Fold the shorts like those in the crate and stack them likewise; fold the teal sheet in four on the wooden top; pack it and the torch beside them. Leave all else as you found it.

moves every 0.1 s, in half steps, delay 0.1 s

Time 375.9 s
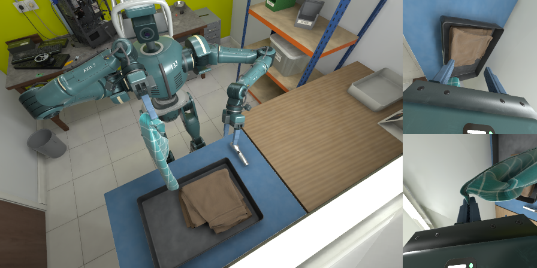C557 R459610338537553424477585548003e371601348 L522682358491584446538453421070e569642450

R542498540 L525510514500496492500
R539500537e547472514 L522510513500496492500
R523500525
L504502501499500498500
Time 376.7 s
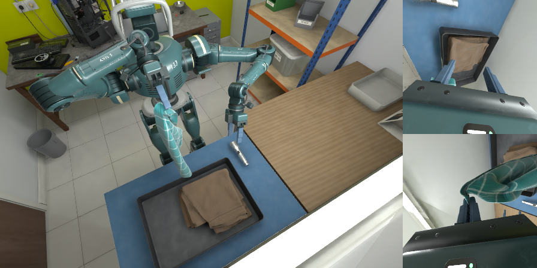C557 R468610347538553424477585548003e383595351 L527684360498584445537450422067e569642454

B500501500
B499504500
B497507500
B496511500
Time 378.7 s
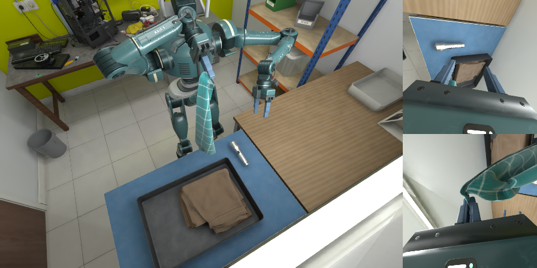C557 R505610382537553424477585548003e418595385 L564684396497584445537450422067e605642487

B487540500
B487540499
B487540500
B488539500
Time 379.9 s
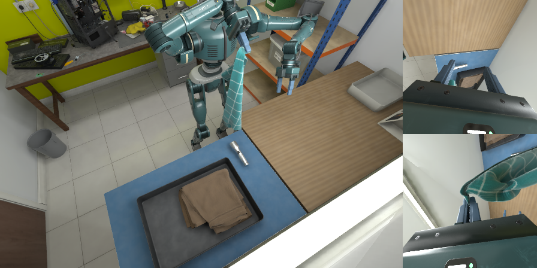C557 R540610416537553424477585548003e454595419 L600684430497584445537450422067e641642522

B493524500
L499500498 B493521500
B494518500
B495516499
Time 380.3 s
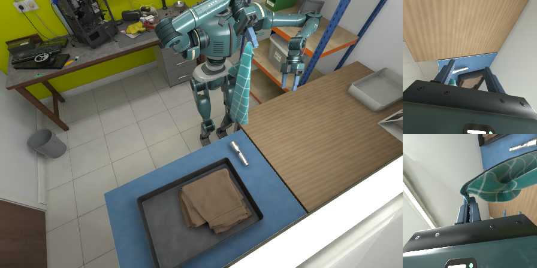C557 R548610423537553424477585548003e463595427 L607684437497584445537450422067e649642529

B496513499
B497510500
B498507501
hold
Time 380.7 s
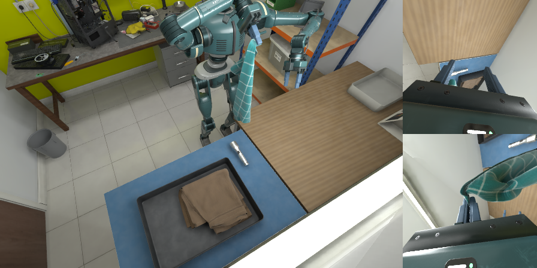C557 R552610427537553424477585548003e467595431 L611684441497584445537450422067e653642533

B500502500
B502506499
B506514500
B510521500
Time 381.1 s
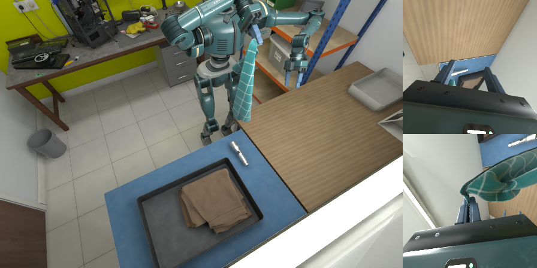C557 R553610428537553424478585548003e468595432 L613684441497584445537450422067e655642534

B514527500
B515531500
B516533500
B516533500
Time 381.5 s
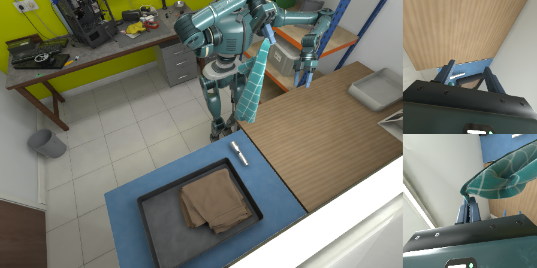C557 R567610427537553424477585548003e480595432 L626684441497584445537450422067e667642534

B516532500
B514529500
B512524500
B508517500
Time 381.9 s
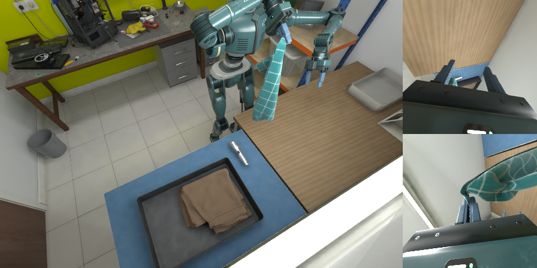C557 R582610427537553424477585548003e496595432 L641684441497584445537450422067e682642534

B505510500
hold
hold
hold
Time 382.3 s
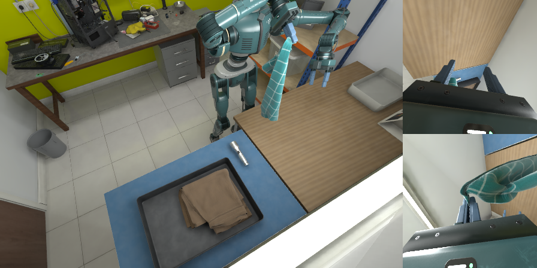C557 R586610427537553424477585548003e501595432 L645684441497584445537450422067e688642534

hold
hold
hold
hold
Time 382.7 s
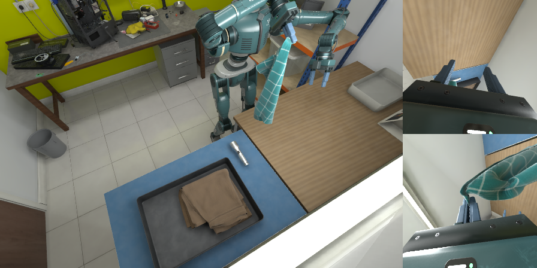C557 R586610427537553424477585548003e501595432 L645684441497584445537450422067e688642534

hold
hold
hold
hold
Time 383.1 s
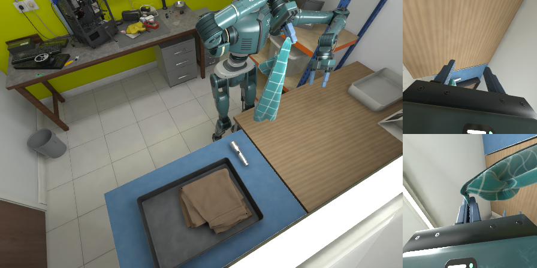C557 R586610427537553424477585548003e501595432 L645684441497584445537450422067e688642534

hold
hold
hold
hold
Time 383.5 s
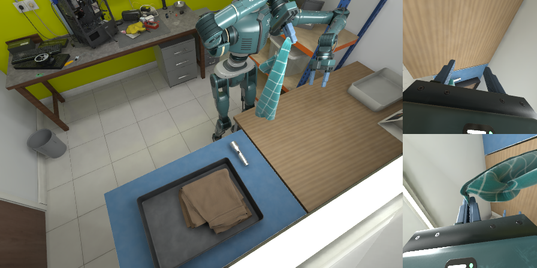C557 R586610427537553424477585548003e501595432 L645684441497584445537450422067e688642534

hold
hold
hold
hold
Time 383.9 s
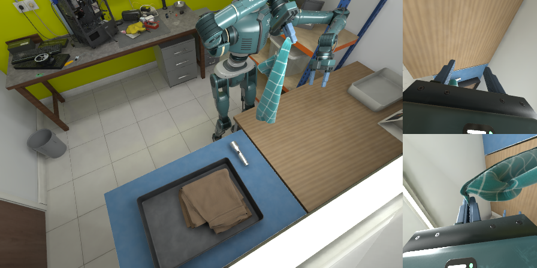C557 R586610427537553424477585548003e501595432 L645684441497584445537450422067e688642534

hold
hold
hold
hold
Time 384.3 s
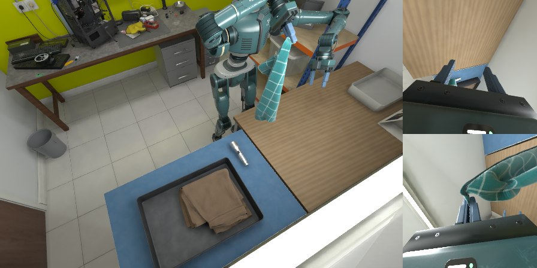C557 R586610427537553424477585548003e501595432 L645684441497584445537450422067e688642534

hold
hold
hold
hold
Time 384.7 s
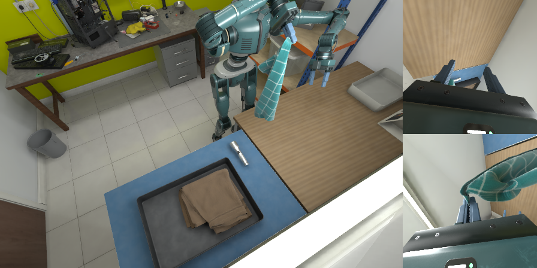C557 R586610427537553424477585548003e501595432 L645684441497584445537450422067e688642534

hold
hold
hold
hold
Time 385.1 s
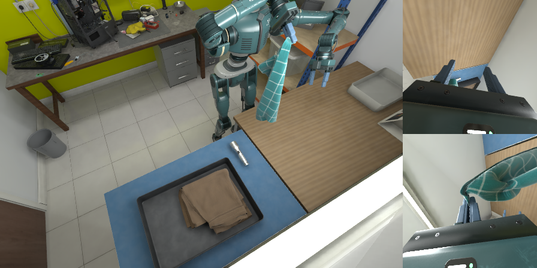C557 R586610427537553424477585548003e501595432 L645684441497584445537450422067e688642534

hold
hold
hold
hold
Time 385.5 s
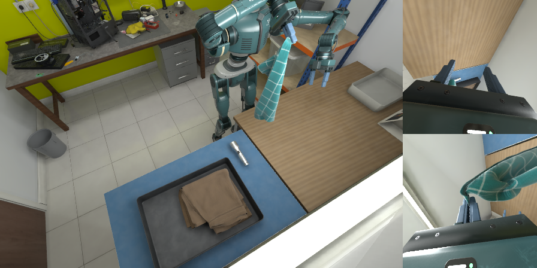C557 R586610427537553424477585548003e501595432 L645684441497584445537450422067e688642534

hold
hold
hold
hold
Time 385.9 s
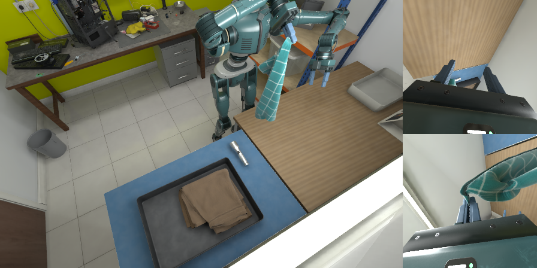C557 R586610427537553424477585548003e501595432 L645684441497584445537450422067e688642534

hold
hold
hold
hold
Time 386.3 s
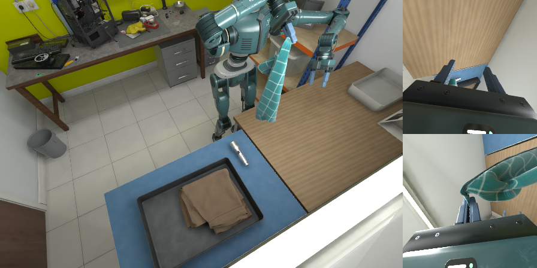C557 R586610427537553424477585548003e501595432 L645684441497584445537450422067e688642534

hold
hold
hold
hold
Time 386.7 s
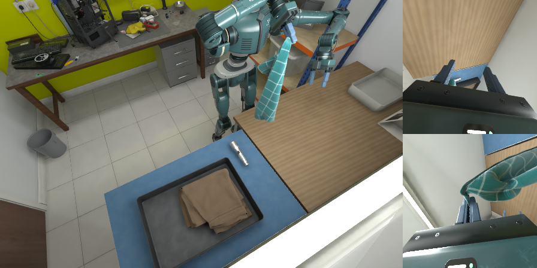C557 R586610427537553424477585548003e501595432 L645684441497584445537450422067e688642534

hold
hold
hold
hold
hold
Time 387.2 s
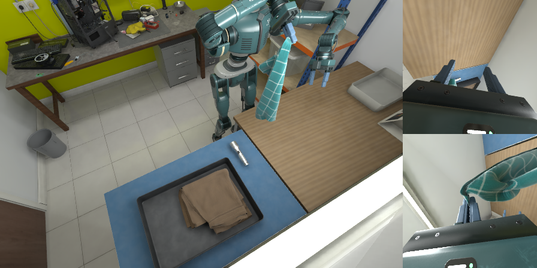C557 R586610427537553424477585548003e501595432 L645684441497584445537450422067e688642534

hold
hold
hold
hold
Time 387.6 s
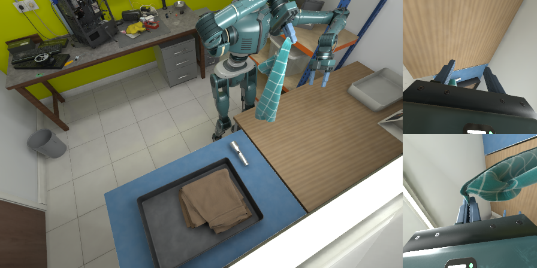C557 R586610427537553424477585548003e501595432 L645684441497584445537450422067e688642534

hold
hold
hold
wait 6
R501496487 L494512493499500511500
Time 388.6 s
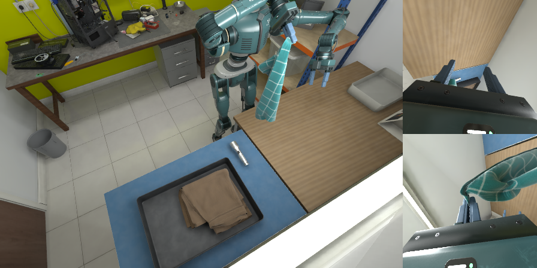C557 R586610427537553424477585548003e501595432 L645684441497584445537450422067e688642534

R499492475 L487522489498500521500
R499490467498500499500 L486528485497500526500
R502490468 L486526485495500526500
R502490468498500499500 L486526485495498526500
